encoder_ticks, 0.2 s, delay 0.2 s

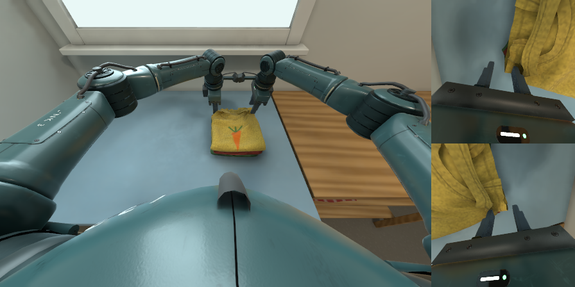R joints 82 17 -84 55 78 -76 -57, 640 -111 73, 21 9 -97, 97 9 22, 40. L joints 84 9 -90 53 78 -76 -38, 628 53 72, 21 -2 -98, -97 -11 -21, 39. Torso joints 355. Base. Head 5 52. Camera 104 7 476, 61 5 -79, 9 -100 0
2976,2240,1091,2678,2934,1188,1402,40,3004,2145,1025,2656,2933,1179,1617,39,355,0,0,2048,2106,2639

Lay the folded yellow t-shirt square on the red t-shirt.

2975,2245,1090,2686,2933,1188,1405,40,3003,2147,1025,2659,2932,1180,1620,39,355,0,0,2048,2106,2639
